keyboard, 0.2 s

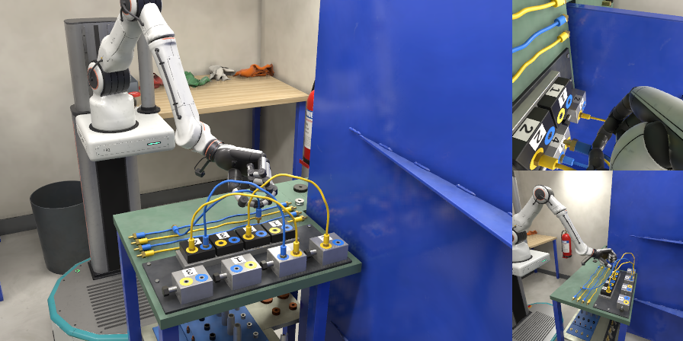R 22 647 1210, 26 48 -84, 96 -3 28, 0, tips 26 56 155, 26 74 158, 9 64 89, -15 61 79, -31 59 72. Base. Camera 787, 1 41 91, 100 -2 0

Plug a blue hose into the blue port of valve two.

> d9 f16 s5 k1 j1
